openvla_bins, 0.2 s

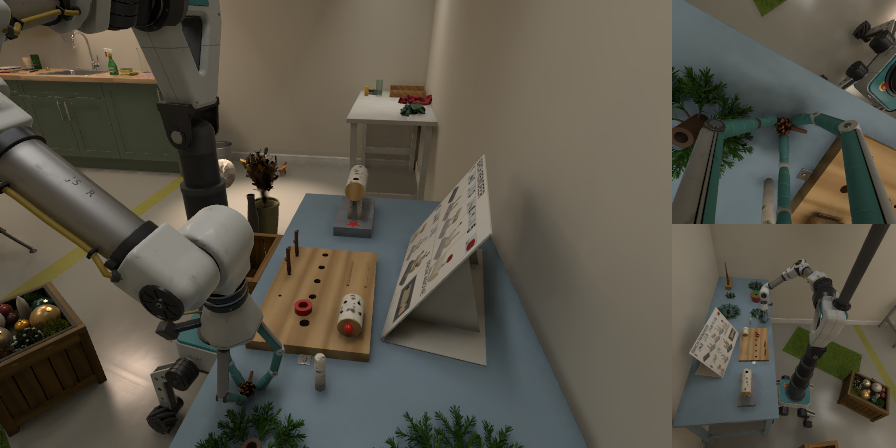R -144 267 607, 1 83 55, 20 -54 82, 25, tips 0 -18 199, 16 10 200, -16 10 199. Base. Camera 511, 1 -89 -46

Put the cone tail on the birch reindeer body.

129 115 124 126 127 126 14 128 128 128 128 128 128 128 128 128 128 128 128
